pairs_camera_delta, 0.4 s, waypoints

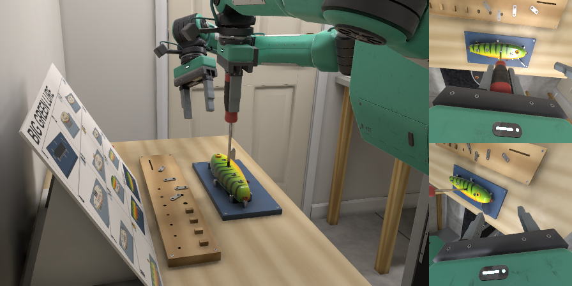R -39 -80 1027, 11 98 -15, -70 18 69, 70. L 35 -80 850, -3 94 34, -19 -34 92, 29. Base. Camera 387, 3 -94 -34

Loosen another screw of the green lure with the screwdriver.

R: position x=+0 y=+0 z=+0 | L: position x=-1 y=+2 z=+1 rotation rx=+1.1 ry=-48.4 rz=-17.6 grip=-10 | base forward=+0 left=+0 turn_left=+0.0
